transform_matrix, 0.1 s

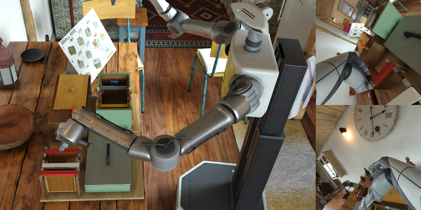R 604 -222 571, -15 92 -37, 96 23 18, 104, tips 9 -10 133, 25 112 135, 7 113 135, -11 113 131. L 795 334 185, 40 3 -91, -15 99 -4, 11, tips 15 -32 135, 17 -70 136, 7 -47 80, -11 -43 71. Base. Camera 381 1365 1379, 2 -75 -67, -99 -9 6
right matrix: -0.247 0.957 -0.155 0.604 0.327 0.233 0.916 -0.222 0.912 0.176 -0.370 0.571; gripper: 0.104; thumb: 0.009 -0.010 0.133; index: 0.025 0.112 0.135; middle: 0.007 0.113 0.135; ring: -0.011 0.113 0.131
left matrix: -0.901 -0.155 0.405 0.795 -0.156 0.987 0.030 0.334 -0.404 -0.037 -0.914 0.185; gripper: 0.011; thumb: 0.015 -0.032 0.135; index: 0.017 -0.070 0.136; middle: 0.007 -0.047 0.080; ring: -0.011 -0.043 0.071
base: 0.000 0.000 0.000

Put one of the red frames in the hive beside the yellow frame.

right matrix: -0.247 0.956 -0.155 0.605 0.327 0.233 0.916 -0.221 0.912 0.176 -0.370 0.571
left matrix: -0.897 -0.163 0.410 0.796 -0.162 0.986 0.037 0.331 -0.410 -0.033 -0.911 0.169; gripper: 0.010; thumb: 0.016 -0.032 0.134; index: 0.017 -0.069 0.136
